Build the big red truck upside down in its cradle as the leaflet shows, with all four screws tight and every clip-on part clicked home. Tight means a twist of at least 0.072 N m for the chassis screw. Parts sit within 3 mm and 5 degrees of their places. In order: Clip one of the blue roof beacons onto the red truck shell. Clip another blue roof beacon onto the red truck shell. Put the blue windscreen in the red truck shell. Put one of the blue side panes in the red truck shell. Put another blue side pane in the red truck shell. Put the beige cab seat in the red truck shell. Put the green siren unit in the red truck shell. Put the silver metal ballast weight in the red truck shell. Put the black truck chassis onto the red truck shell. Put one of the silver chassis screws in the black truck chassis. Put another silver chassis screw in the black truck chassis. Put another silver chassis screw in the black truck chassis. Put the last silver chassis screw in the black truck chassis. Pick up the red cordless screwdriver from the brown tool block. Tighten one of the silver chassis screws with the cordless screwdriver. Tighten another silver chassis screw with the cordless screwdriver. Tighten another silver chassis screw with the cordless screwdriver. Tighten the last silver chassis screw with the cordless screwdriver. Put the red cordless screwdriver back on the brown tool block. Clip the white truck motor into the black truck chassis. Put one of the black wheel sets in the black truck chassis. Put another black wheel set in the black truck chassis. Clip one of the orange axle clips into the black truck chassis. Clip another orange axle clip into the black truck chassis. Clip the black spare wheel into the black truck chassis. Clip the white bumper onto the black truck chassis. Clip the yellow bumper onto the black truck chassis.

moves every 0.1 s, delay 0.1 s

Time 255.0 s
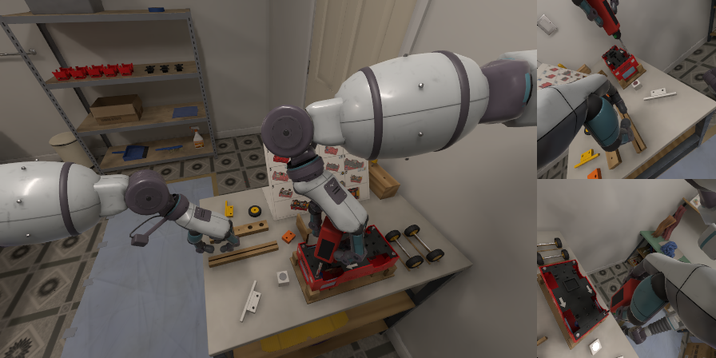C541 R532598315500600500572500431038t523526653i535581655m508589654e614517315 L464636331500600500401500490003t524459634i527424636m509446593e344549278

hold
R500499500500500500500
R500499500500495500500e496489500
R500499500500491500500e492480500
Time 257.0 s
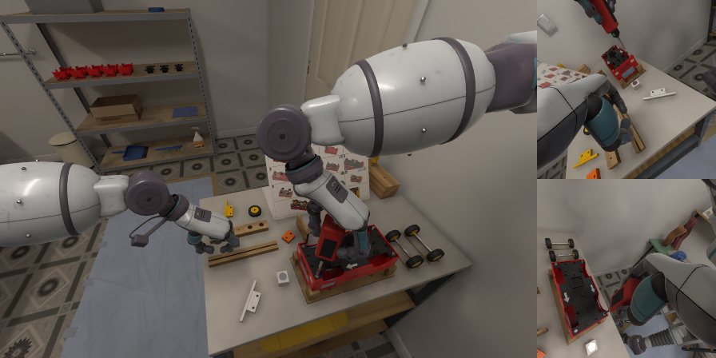C541 R533595315500600501581501442038t523527653i534582655m509589655e612510315 L464636331501600500401501490003t524459634i527424636m509446593e344548278

hold
hold
hold
R500490500
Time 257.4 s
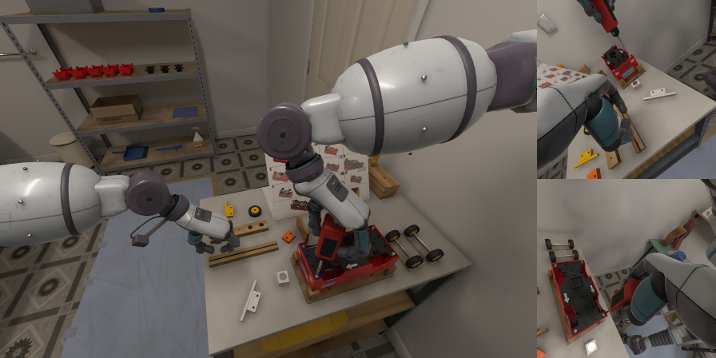C541 R533595315500600501581501442038t523527653i533582655m509589655e612510315 L464637331500600500401500490003t524459634i527424636m509446593e344549278

R502481501500502500500
R513475504500510500500
R527474507499519500500e530491477
R539479510499526500500e540495470
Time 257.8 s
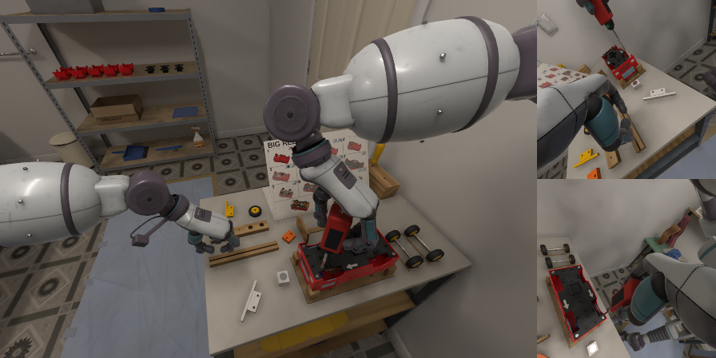C541 R538587317500600500572500431038t523527653i533582655m509589655e619507309 L464637331501600500401501490003t524459634i527424636m509446593e345549278

R544485512500531500500t501533490e543500465 Le501499501
R545491512500532500500e543505464
R544494512500532500500e541508463
R544496512500532500500e538508462
